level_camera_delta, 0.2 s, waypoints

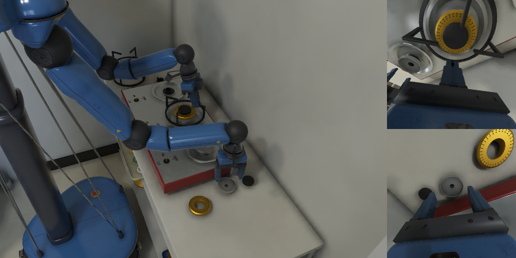R 161 933 754, 0 100 0, -99 0 -15, 75. L 40 839 1050, 23 97 -9, 36 0 93, 4. Base. Camera 1007, 2 68 73, 100 -4 0

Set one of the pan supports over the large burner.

R500500500 L499504500500500500496 B500500500
